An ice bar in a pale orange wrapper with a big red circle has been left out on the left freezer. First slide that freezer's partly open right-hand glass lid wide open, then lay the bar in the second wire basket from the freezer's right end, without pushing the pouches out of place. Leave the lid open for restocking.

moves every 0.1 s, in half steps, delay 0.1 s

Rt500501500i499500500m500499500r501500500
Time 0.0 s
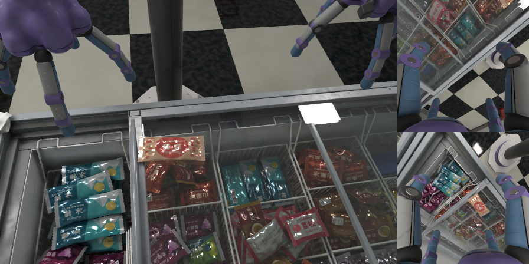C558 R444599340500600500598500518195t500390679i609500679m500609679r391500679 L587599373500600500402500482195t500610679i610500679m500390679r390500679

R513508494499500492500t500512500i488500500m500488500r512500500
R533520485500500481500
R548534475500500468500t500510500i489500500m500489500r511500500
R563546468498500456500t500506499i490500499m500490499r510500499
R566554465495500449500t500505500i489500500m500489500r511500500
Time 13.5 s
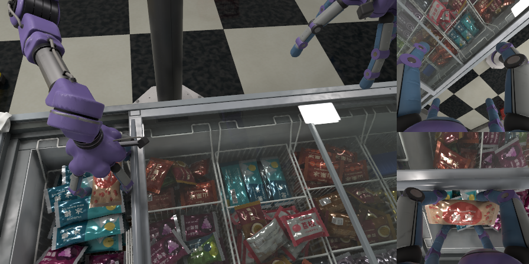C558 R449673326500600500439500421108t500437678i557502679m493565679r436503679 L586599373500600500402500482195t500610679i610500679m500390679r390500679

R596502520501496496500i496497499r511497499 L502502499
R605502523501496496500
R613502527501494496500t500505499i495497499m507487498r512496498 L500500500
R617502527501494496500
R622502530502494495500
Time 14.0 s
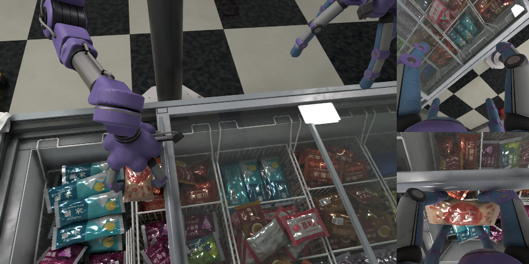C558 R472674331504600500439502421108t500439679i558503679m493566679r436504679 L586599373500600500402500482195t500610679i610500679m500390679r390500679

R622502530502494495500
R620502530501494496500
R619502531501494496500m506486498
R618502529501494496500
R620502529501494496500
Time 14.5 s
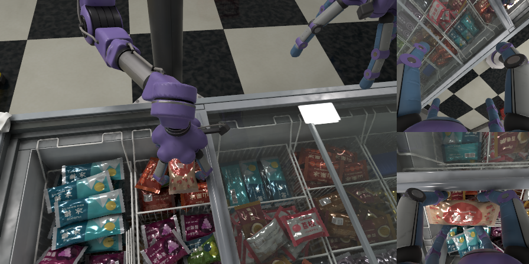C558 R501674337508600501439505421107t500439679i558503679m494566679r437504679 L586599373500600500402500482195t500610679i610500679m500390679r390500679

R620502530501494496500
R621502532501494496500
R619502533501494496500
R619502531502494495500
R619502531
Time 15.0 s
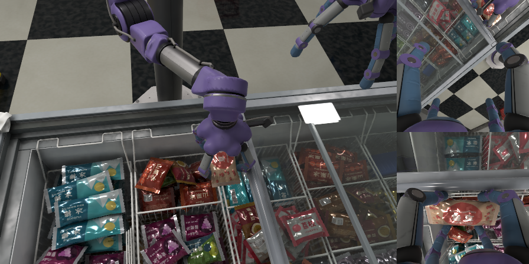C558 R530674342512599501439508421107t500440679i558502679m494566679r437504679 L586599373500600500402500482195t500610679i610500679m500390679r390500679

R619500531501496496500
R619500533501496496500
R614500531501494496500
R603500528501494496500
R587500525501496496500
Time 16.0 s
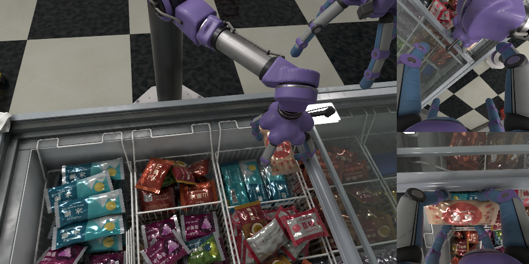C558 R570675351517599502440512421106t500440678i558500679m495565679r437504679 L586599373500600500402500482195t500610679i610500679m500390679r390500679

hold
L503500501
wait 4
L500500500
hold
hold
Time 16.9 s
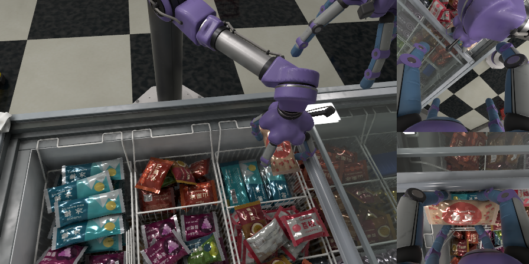C558 R570675351517599502440512421106t500440678i558500679m495565679r436504679 L586599373500600500402500482195t500610679i610500679m500390679r390500679

hold
hold
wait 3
R506500506502496499500
hold
hold
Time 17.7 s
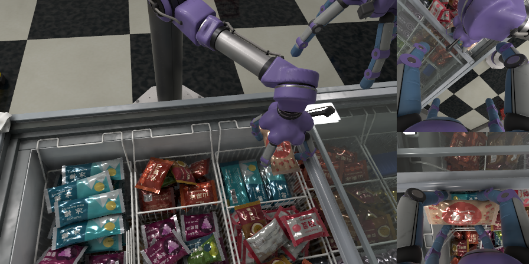C558 R570675351518598502440512421106t500440678i558500679m495565679r436504679 L586599373500600500402500482195t500610679i610500679m500390679r390500679

hold
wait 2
R475502496499496504500
R440506487499496509500
R409510476498498513500
R399510471498498513500
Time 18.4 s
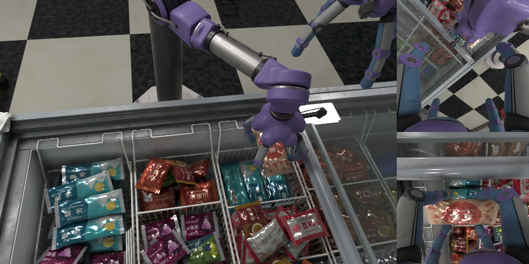C558 R562676349514599501441509420105t500438679i560497679m497563679r437504679 L587599373500600500402500482195t500610679i610500679m500390679r390500679

R395510471500498513500 L500500500
R390510470499500515500
R390512470499500515500
R395516471498500513500
R400530473498500513500
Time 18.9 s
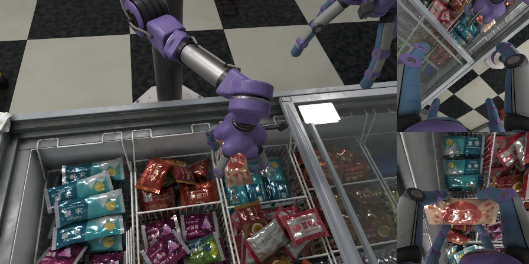C558 R532679342502600500441501420105t500438679i560497679m497563679r437504679 L587599373500600500402500482195t500610679i610500679m500390679r390500679

R413550479499500511500
R437576488501500508500
R460592495
R481586500
R490572501
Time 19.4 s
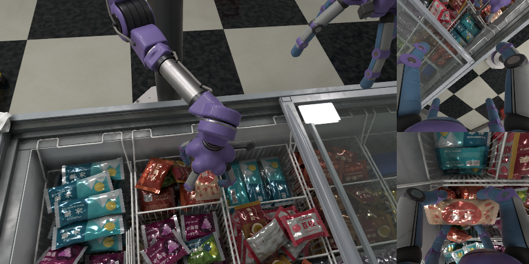C558 R514697338495600500440497420105t500438679i560497679m497563679r437504679 L587599373500600500402500482195t500610679i610500679m500390679r390500679

R496552501
R500536500
R502518499
hold
hold
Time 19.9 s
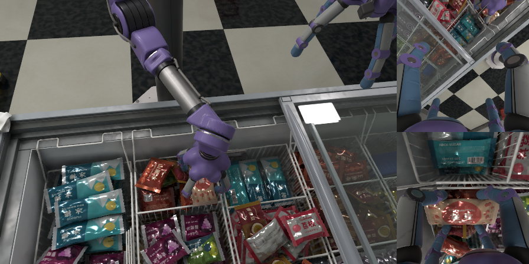C558 R513707338495600500441497420105t500438679i560497679m497563679r437504679 L587599373500600500402500482195t500610679i610500679m500390679r390500679

hold
hold
hold
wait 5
Rt500505499i494503499m503491499r510496499
Rt500499500i501503500m503498500r502496500
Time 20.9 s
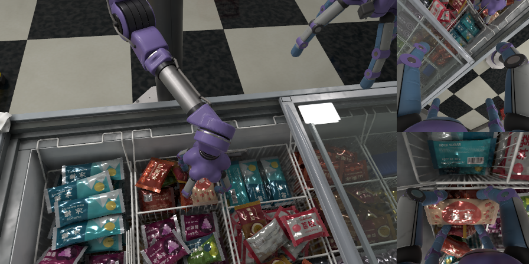C558 R514707338495600500440497420105t500438679i560497679m497563679r437504679 L587599373500600500402500482195t500610679i610500679m500390679r390500679

Rt500492500i509503500m503507500r493496500
Rt500490500i513504500m503510500r490496500
Rt500490500i513504500m503512500r489497500
Rt500495500i507501500m501507500r491499500
Rm500502500r497500500
hold
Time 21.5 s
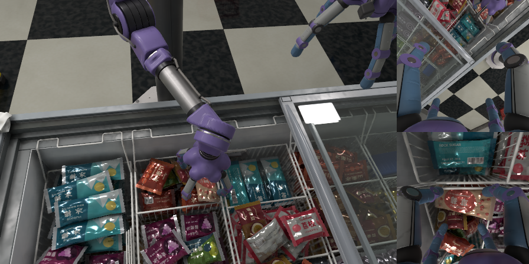C558 R514707338495600500440497420128t500426679i574500679m500573679r426500679 L587599373500600500402500482195t500610679i610500679m500390679r390500679

R500492500t500497500i503500500m500503500r498500500
R500472500
R500448500
R500428500
R498414501t500490500i511500500m500511500r489500500
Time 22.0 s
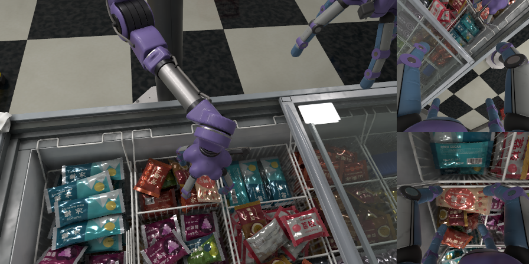C558 R514701338495600499440496420133t500424679i576500679m500576679r424500679 L587599373500600500402500482195t500610679i610500679m500390679r390500679

R494402502t500487500i514500500m500514500r486500500
R491398503502500499500
R486398503503500497500
R484402503503500497500
R484404503503500497500
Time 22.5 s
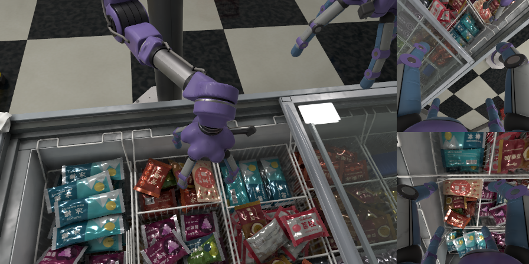C558 R511673339498600499441497420159t500411679i590500679m500590679r410500679 L587599373500600500402500482195t500610679i610500679m500390679r390500679

R485412505
R486426503504500499500
R490448501
R496474499502500499500
hold
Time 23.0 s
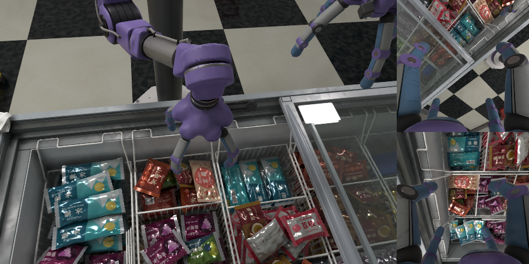C558 R508654340500600499441499420160t500411679i590500679m500590679r410500679 L587599373500600500402500482195t500610679i610500679m500390679r390500679

hold
hold
hold
R503500501
hold
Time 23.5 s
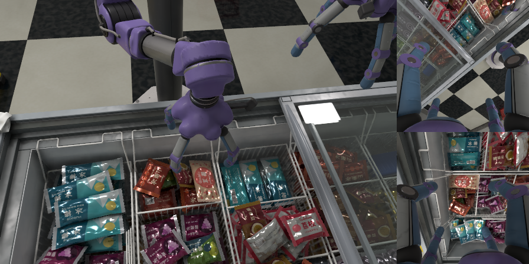C558 R508654340500600500441500420160t500411679i590500679m500590679r410500679 L587599373500600500402500482195t500610679i610500679m500390679r390500679

hold
hold
hold
hold
hold
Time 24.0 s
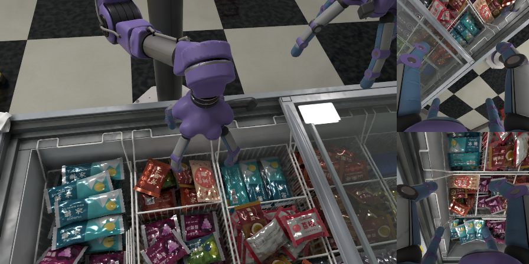C558 R509654340500600500441500420160t500411679i590500679m500590679r410500679 L587599373500600500402500482195t500610679i610500679m500390679r390500679

hold
hold
hold
hold
hold
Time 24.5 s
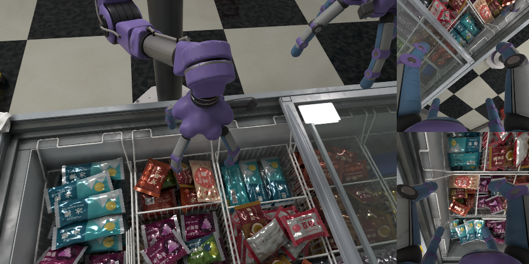C558 R509654340500600500441500420160t500411679i590500679m500590679r410500679 L587599373500600500402500482195t500610679i610500679m500390679r390500679

hold
hold
hold
hold
hold
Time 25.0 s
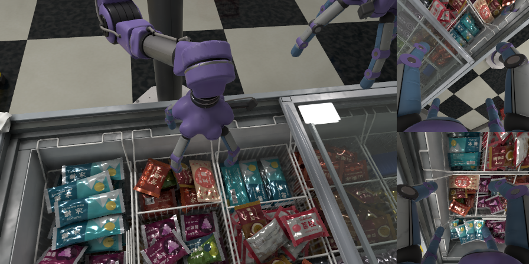C558 R509654340500600500441500420160t500411679i590500679m500590679r410500679 L587599373500600500402500482195t500610679i610500679m500390679r390500679

done
